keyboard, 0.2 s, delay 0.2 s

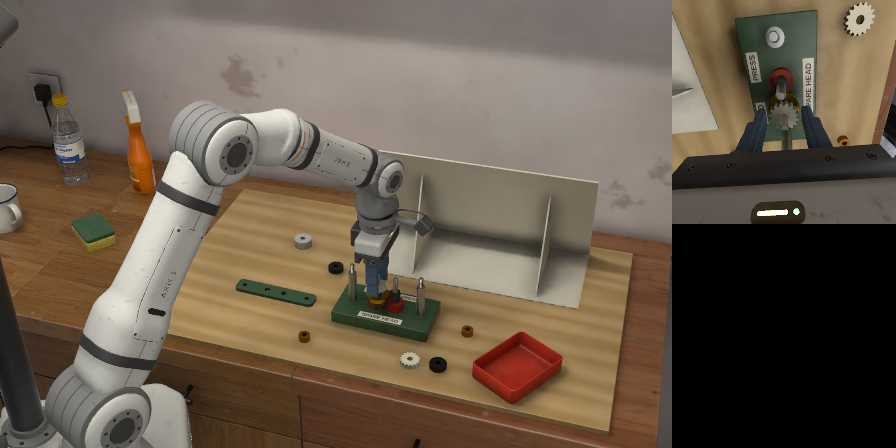R 50 988 1308, 0 100 0, -36 0 -93, 41. Base. Camera 1077, -1 55 83, 100 2 0

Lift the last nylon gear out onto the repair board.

> x13
